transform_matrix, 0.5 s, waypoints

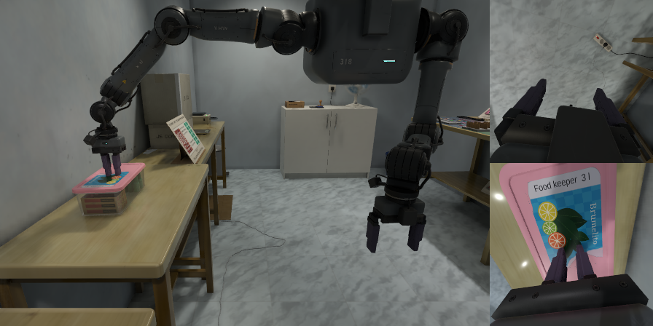R 27 -842 105, 0 0 -100, 0 -100 0, 22. L 390 -39 13, 0 0 -100, 0 -100 0, 94. Base. Camera 962 -424 408, -96 4 -29, 5 100 -1
right matrix: 1.000 -0.002 -0.001 0.027 -0.002 -1.000 0.003 -0.842 -0.001 -0.003 -1.000 0.105; gripper: 0.022
left matrix: 1.000 0.000 0.000 0.390 0.000 -1.000 -0.001 -0.039 0.000 0.001 -1.000 0.013; gripper: 0.094
base: 0.000 0.000 0.000

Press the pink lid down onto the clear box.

right matrix: 1.000 -0.001 0.004 0.026 -0.001 -1.000 -0.003 -0.835 0.004 0.003 -1.000 0.121
left matrix: 1.000 0.000 0.000 0.390 0.000 -1.000 0.000 -0.038 0.000 0.000 -1.000 0.014
